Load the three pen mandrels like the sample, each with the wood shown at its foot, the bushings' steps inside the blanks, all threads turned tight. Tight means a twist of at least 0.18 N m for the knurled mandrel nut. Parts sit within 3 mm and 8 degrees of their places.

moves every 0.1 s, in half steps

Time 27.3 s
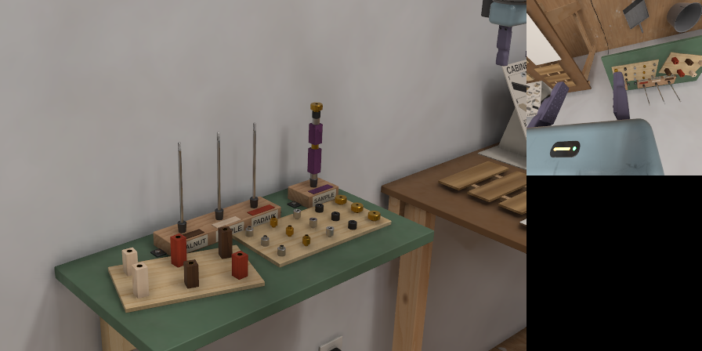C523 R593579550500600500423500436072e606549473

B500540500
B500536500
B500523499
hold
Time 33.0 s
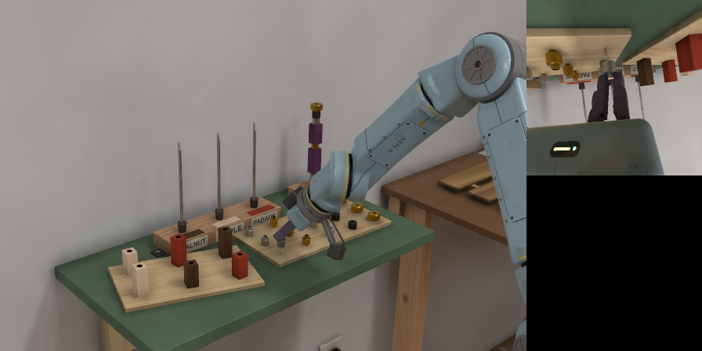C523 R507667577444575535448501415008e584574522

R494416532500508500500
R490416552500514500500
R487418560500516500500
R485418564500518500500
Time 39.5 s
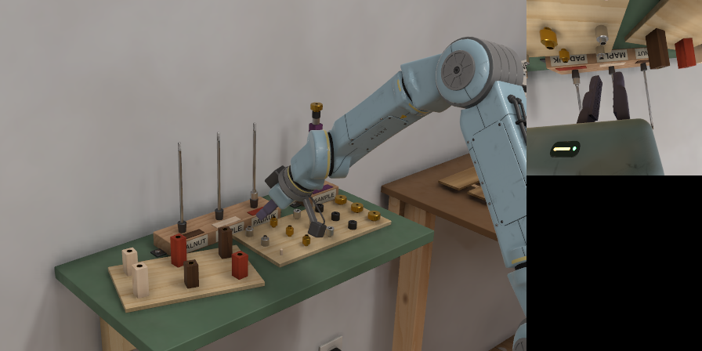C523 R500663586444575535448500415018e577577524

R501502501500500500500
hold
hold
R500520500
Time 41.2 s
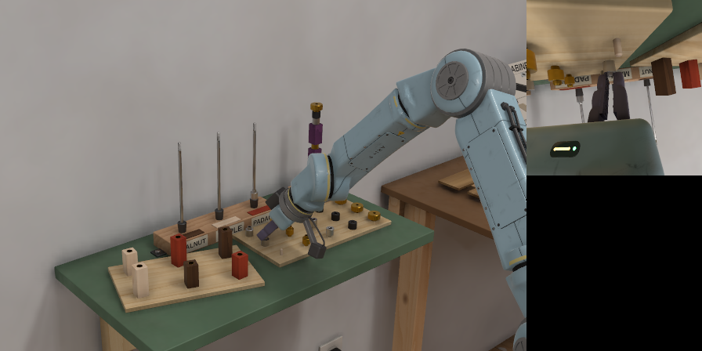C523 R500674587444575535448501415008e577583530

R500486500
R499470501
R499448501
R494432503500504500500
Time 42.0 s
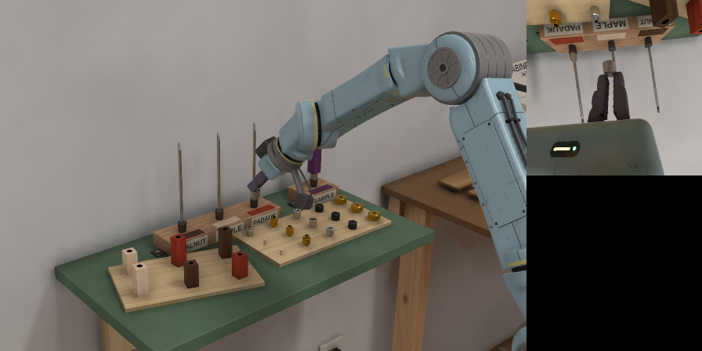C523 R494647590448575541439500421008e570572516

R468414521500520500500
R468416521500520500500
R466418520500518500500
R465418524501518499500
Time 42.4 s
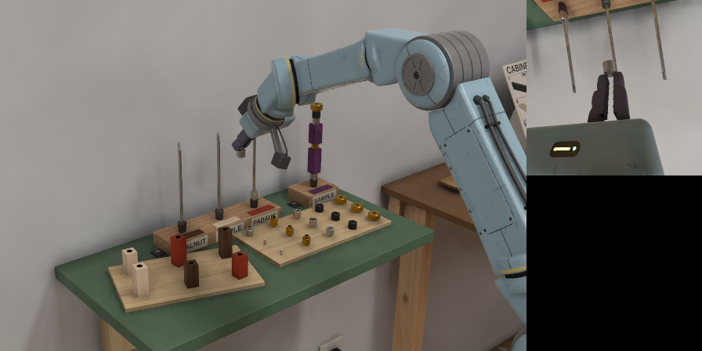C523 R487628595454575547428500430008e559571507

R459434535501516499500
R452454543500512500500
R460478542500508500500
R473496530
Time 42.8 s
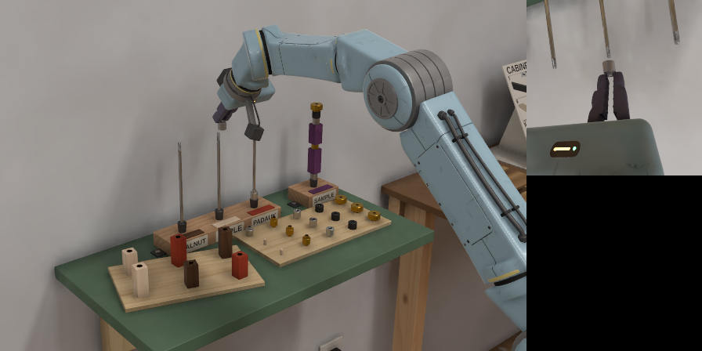C523 R479620603458575551423501436008e549579510

R486502518
R494502511
R498500504
hold
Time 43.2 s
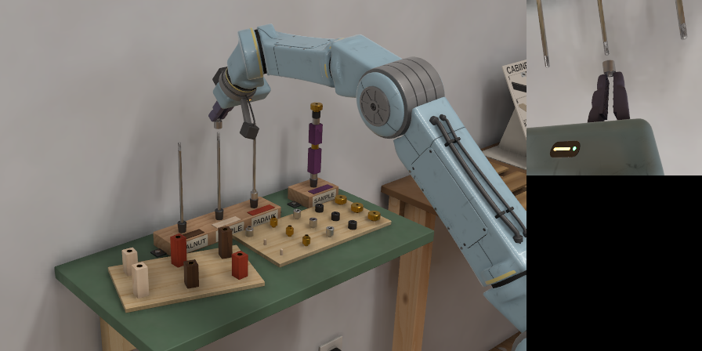C523 R477620605458575551423501436008e547582513

hold
hold
R500504500
R500510500
R500512500
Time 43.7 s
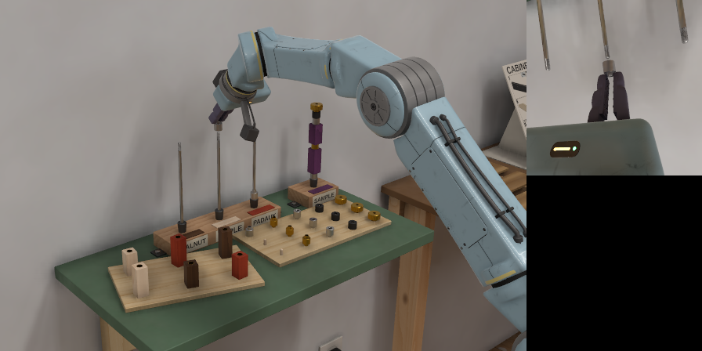C523 R477621605458575551423501436008e547582513

R500512500
R500514500
R500514500
R500508500
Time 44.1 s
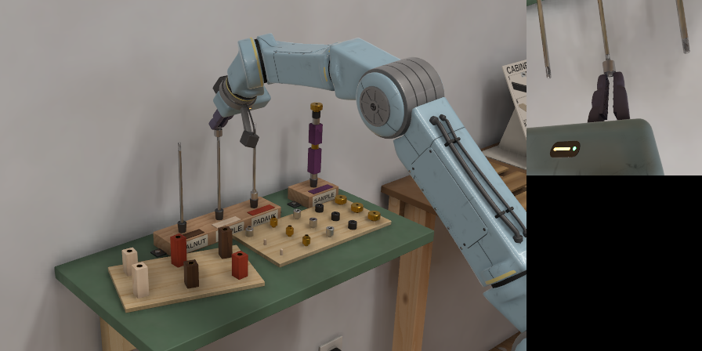C523 R477624605458575551423501436008e547582513

hold
hold
R500514500
R500530500
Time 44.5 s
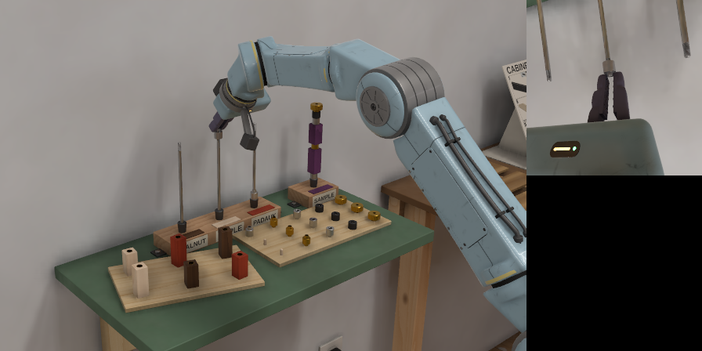C523 R477626605458575551423501436008e547582513

R500548500
R500556500
R500564500
R500566500
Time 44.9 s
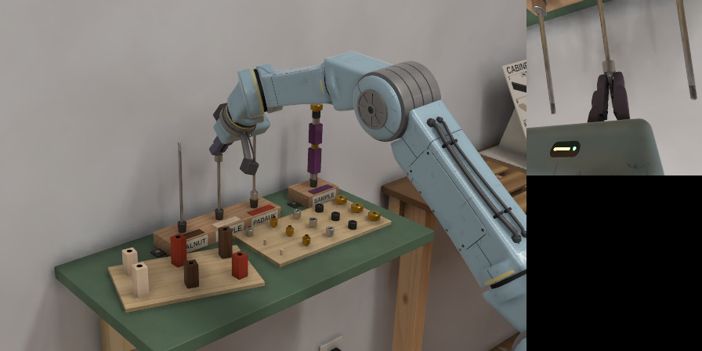C523 R477639605458575551423501436008e546584514

R500570500
R500568500
R500570500
R499570499
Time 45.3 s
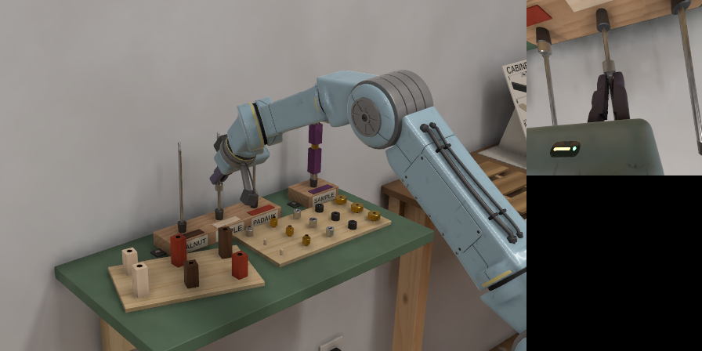C523 R477655605458575551423501436008e544588517

R500562500
R501556499
R500542500
R500528500
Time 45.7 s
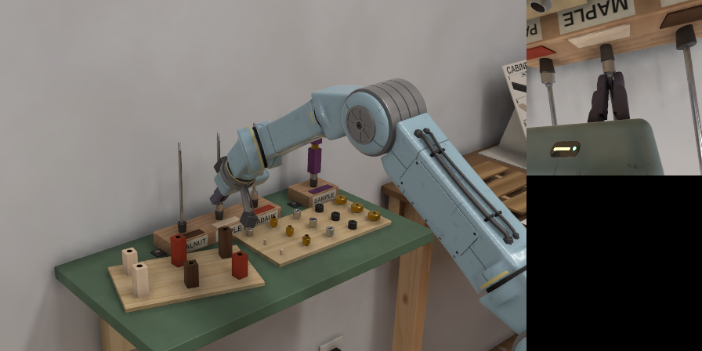C523 R477663605458574552423501436008e543592519

R501522499
hold
hold
R500512500497500500500
R500502500499500501510
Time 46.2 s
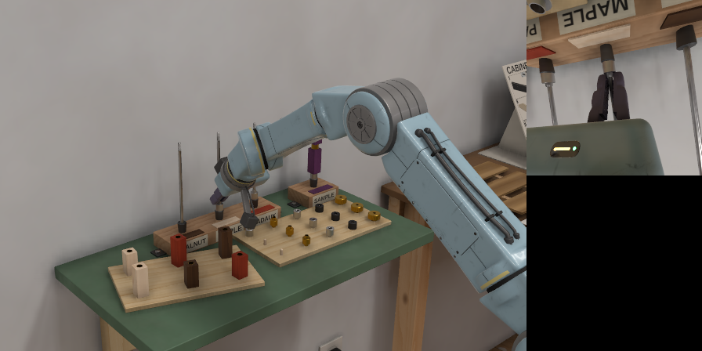C523 R477663605457573553423501436008e543591519

R500500500
hold
hold
R500500500
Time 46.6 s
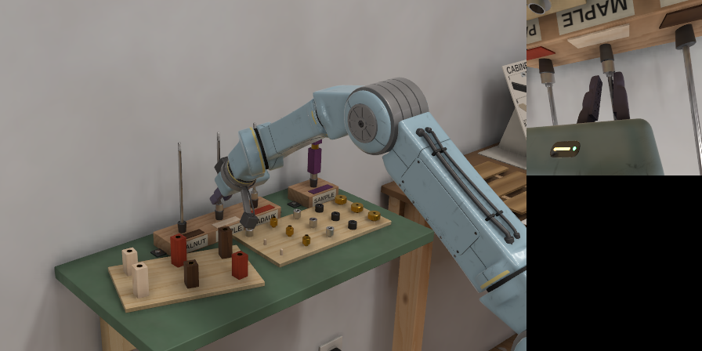C523 R477663605457573552423500436018e544591520

R500498494
R502492490
R511482482
R521472476
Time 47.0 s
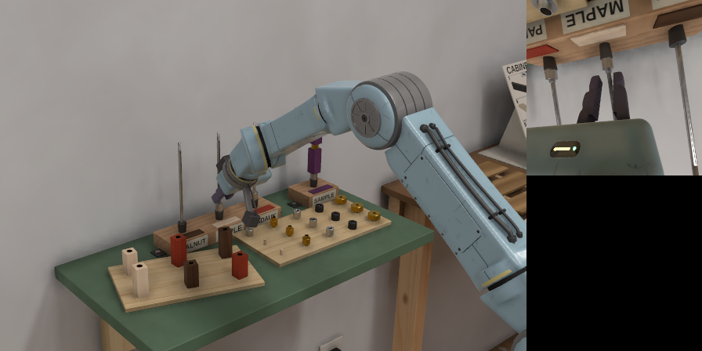C523 R479661602457574552423500436018e545588518

R531466466500494500500
R540470464499488499500
R541492477499478499500
R530518492499472499500
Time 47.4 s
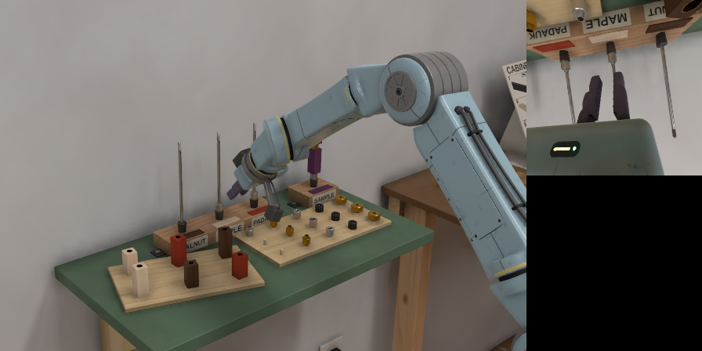C523 R487657596452574546431501427018e556580517

R527528500499470499500
R526524498499472499500
R518518500499478499500
R511514501500486500500
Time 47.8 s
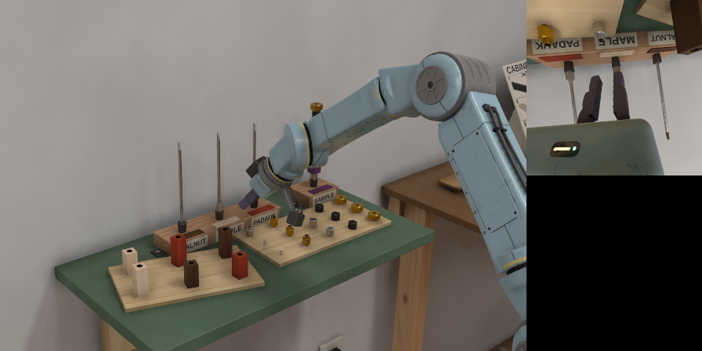C523 R491662596445575536446501416018e569583527

R506508500500492500500
R504504499
hold
R500500500
hold
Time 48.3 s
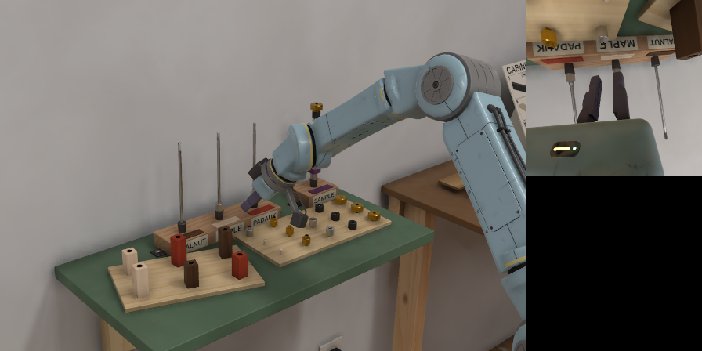C523 R492663596444575535448501415018e571584529

hold
R500522500
R499544501
R500548503
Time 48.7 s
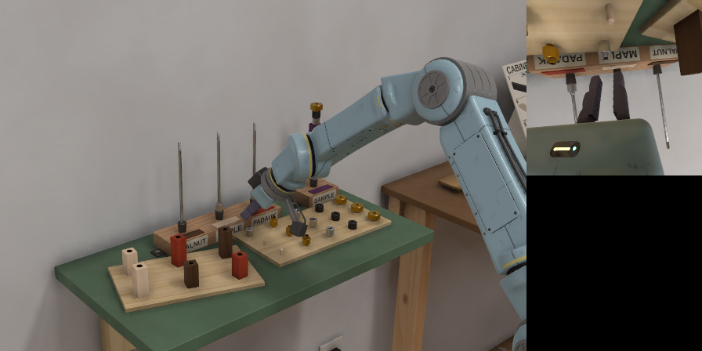C523 R492669596444575535448501415018e570586530

R501542501
R503526503
R503514503
R501504501
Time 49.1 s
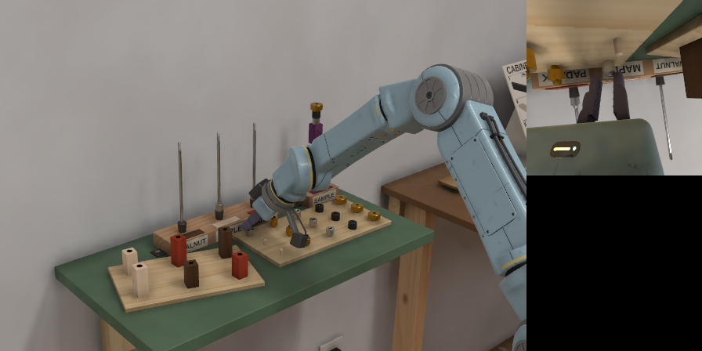C523 R492674597444575535448501415018e570589533

hold
hold
R500500500499500501490
hold
hold
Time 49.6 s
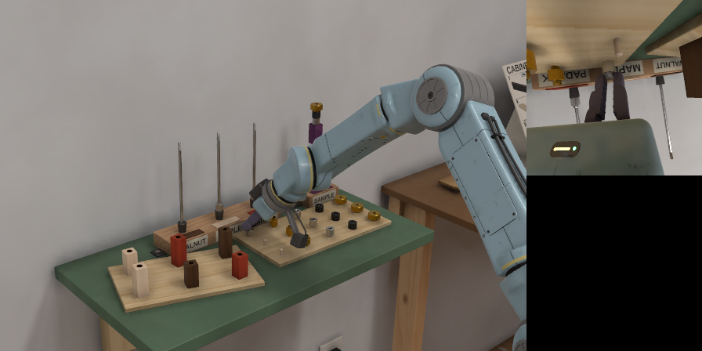C523 R492674597444575535448500415008e571590534

hold
R500498500
R500486500
R500470500
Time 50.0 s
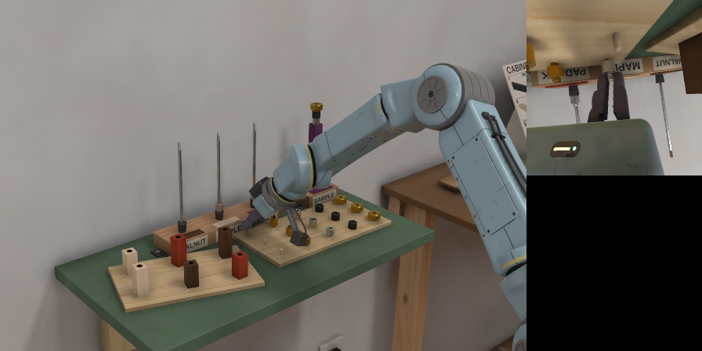C523 R492672597444575535448500415008e571589533

R496446498
R490428495501502499500
R478418488501508499500
R464418478500514500500
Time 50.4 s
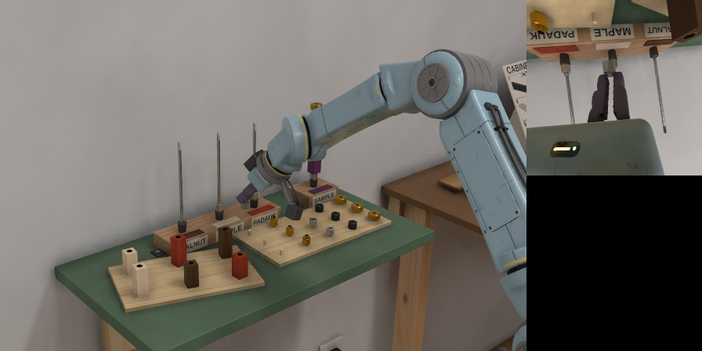C523 R489656595445575537444501417008e569582526

R454418476500516500500
R452418476500518500500
R452420476500518500500
R452420473500518500500
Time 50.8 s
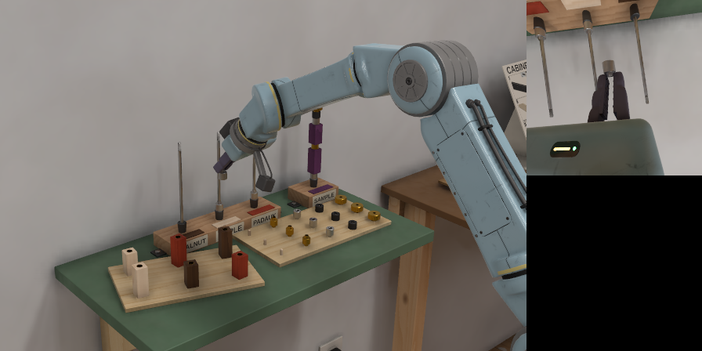C523 R478638589451575544434501425008e557575511

R452420473500518500500
R449424476499518499500
R444432491500516500500
R439446507500514500500
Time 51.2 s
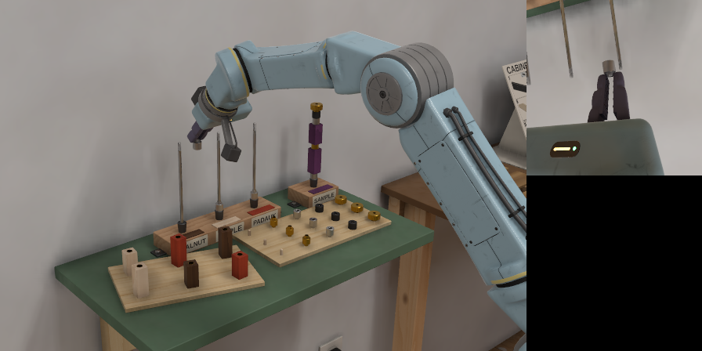C523 R467622586457575550425500434008e547574502

R449470521
R465494527
R483502520
R492502510
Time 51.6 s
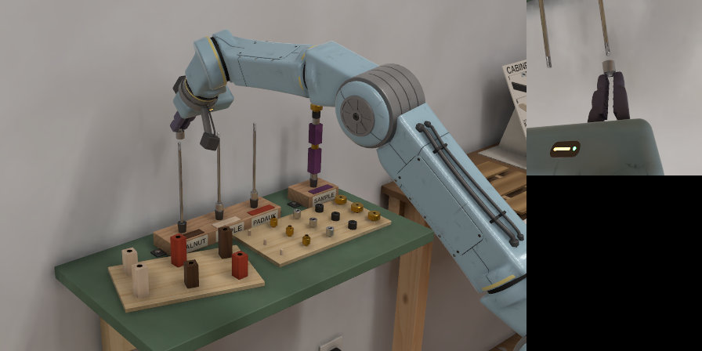C523 R460620590458575551423500436008e539583506

R497500503
hold
hold
hold
R500504500500502500500
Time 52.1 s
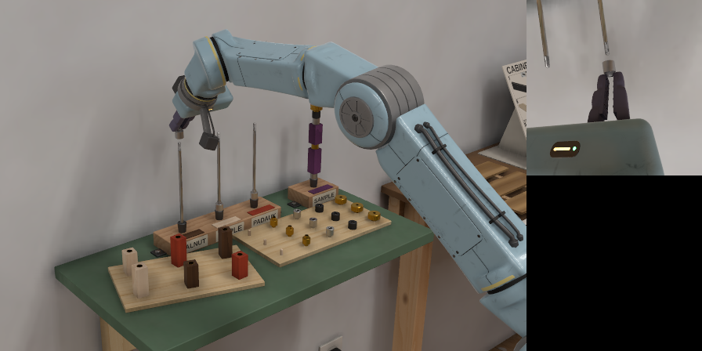C523 R460620590458575551423500436008e539583506

R499510499
R499512499
R500512500
R500512500
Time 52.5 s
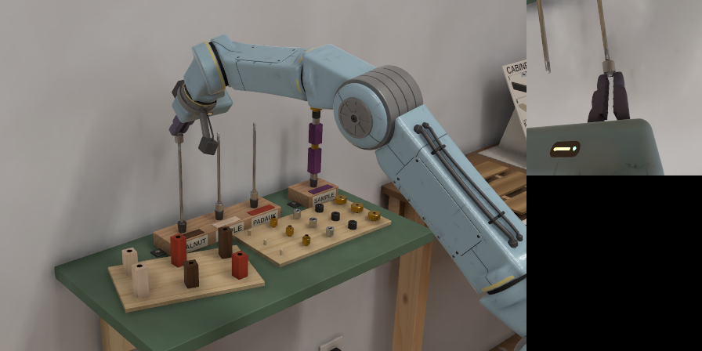C523 R460622590458575551423500436008e538584506

R500514500
R500510500
hold
hold
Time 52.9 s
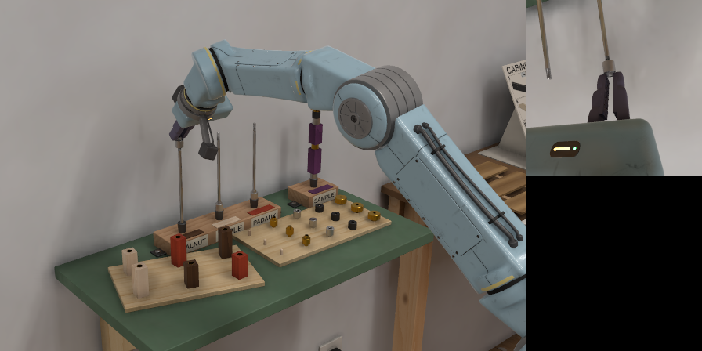C523 R460624590458575551423500436008e538584506

R500514500
R499530501
R499546501
R500556500
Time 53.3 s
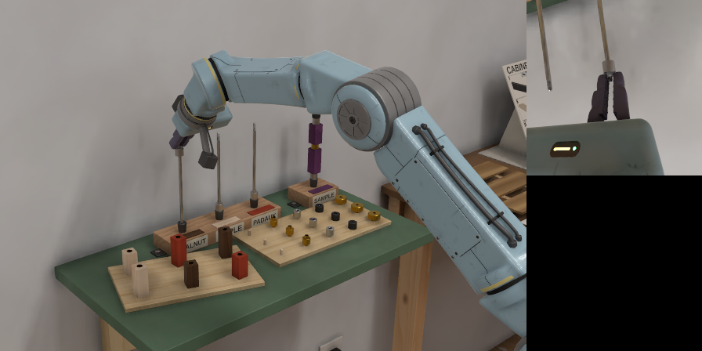C523 R460630590458575551423500436008e538584506

R501564499
R500568500
R500568500
R499570499
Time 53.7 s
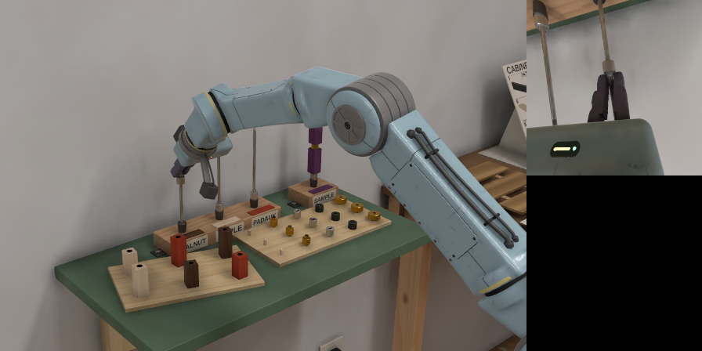C523 R460645591458575551423500436008e536587507

R499570499
R500568500
R501564499
R500554500
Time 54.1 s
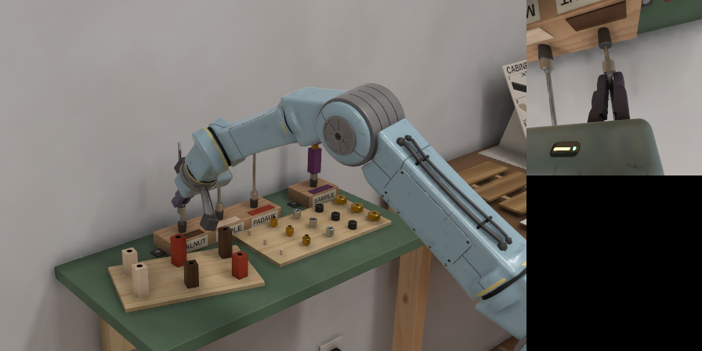C523 R460660590458575551423500436008e533591509

R500540500
R500528500
R501522499
R501524499499500499500
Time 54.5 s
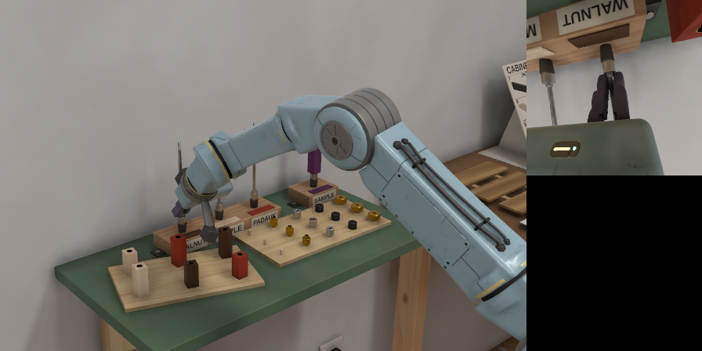C523 R460663591457574552423500436008e532593510

hold
hold
R500512500499500499500
R500504500500500500510
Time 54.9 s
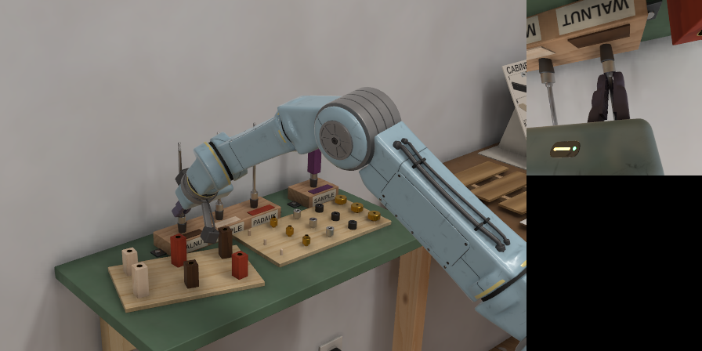C523 R460663590457573553423501436008e532593509

R500502500
hold
R500502500
hold
R502498496
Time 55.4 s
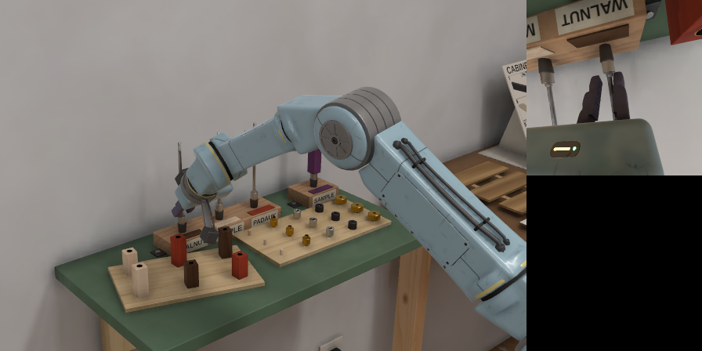C523 R459663590457573553423501436018e532592509

R503492489
R512478478
R523464466500500500515
R517460441500502500500
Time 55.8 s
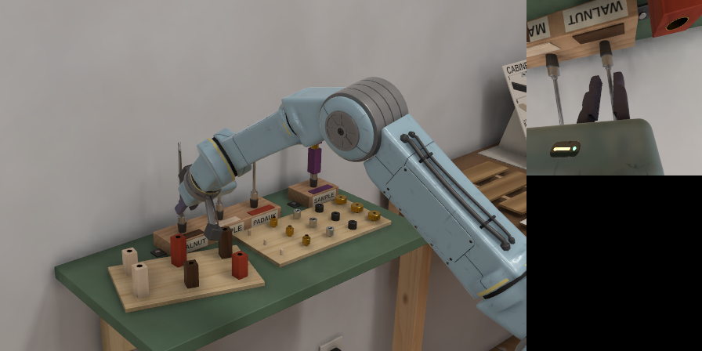C523 R462659586457573553423501436021e535586505

R501466421499506499500
R479482408499508499500
R462500410499508499500
R452508408499510499500
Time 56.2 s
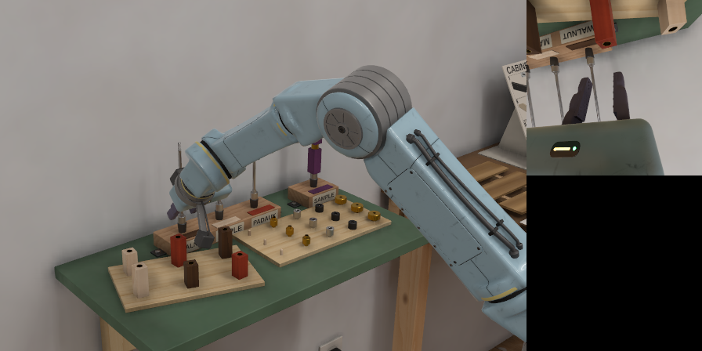C523 R458655567460574554420500440033e530580488

R451506407499510499500
R451506404499510499500
R455508411500510500500
R461506427500508500500
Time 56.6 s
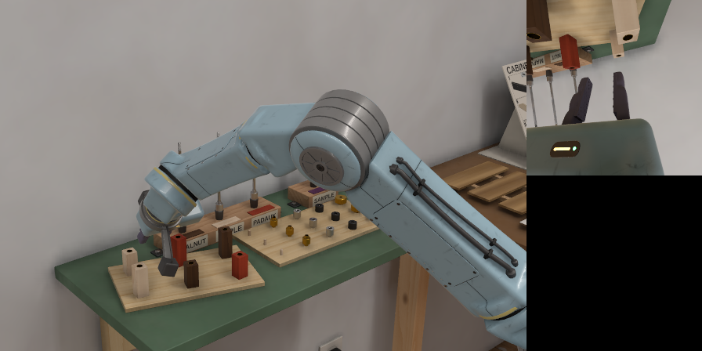C523 R448656547464574557416500446033e521583468

R473504449
R487502474500502500500
hold
hold
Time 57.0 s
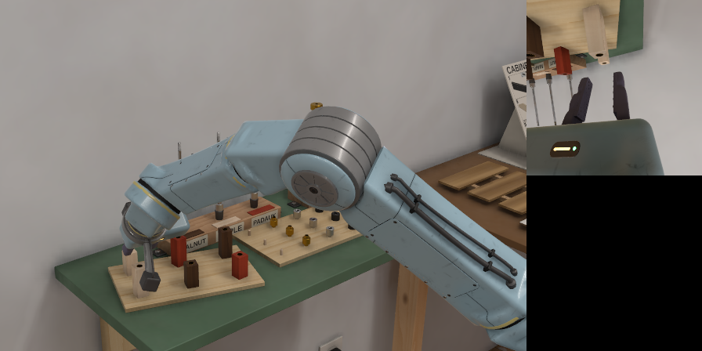C523 R444657539466574557414500448033e518585462

hold
hold
hold
R500522500499500499500
R501544501
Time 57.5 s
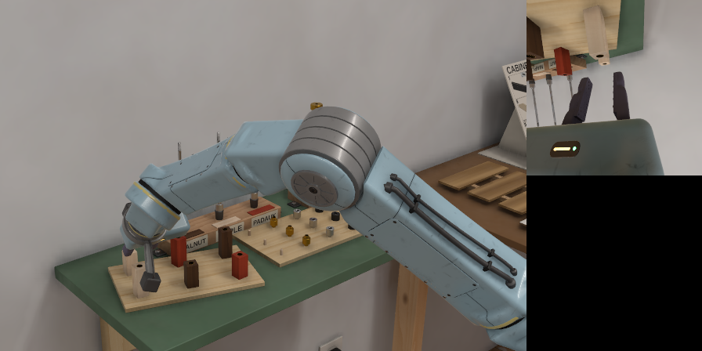C523 R444659540466575557414500448033e518586462

R500550503
R501540501
R503526500
R504512502
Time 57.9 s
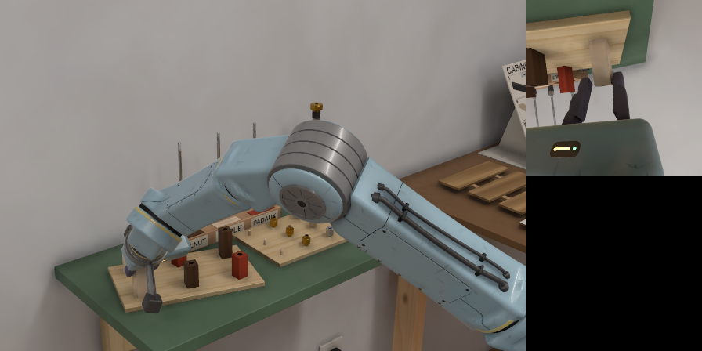C523 R445667540466575557414501448033e515590463

hold
hold
R500500500500500500478
hold
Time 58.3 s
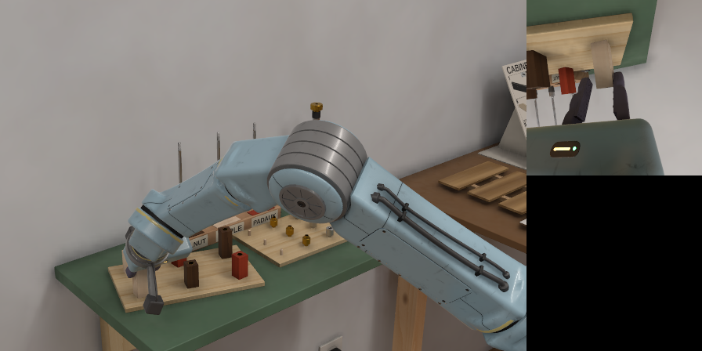C523 R445668540466575557414500448031e515590463

hold
hold
hold
hold
